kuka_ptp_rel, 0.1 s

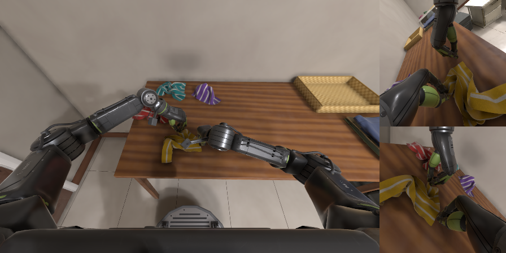R joints 44 31 -68 122 22 -89 62, 414 -56 818, -1 -1 -100, 98 22 -2, 0, tips 13 49 123, 22 50 126, 3 47 125, -13 47 122, -28 49 109. L joints 60 31 -69 84 87 -63 -41, 496 54 818, 0 0 -100, -11 99 0, 0, tips 16 -39 125, 21 -53 126, 8 -51 125, -13 -47 122, -28 -49 110. Torso joints 389. Base. Head 0 52. Camera 98 0 1351, 62 0 -79, 0 -100 0

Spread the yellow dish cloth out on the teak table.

R: PTP_REL {A1 0.50, A2 1.23, A3 0.51, A4 1.08, A5 1.45, A6 0.72, A7 -1.67}
L: PTP_REL {A1 0.50, A2 0.26, A3 0.35, A4 0.24, A5 0.38, A6 -0.68, A7 0.49}
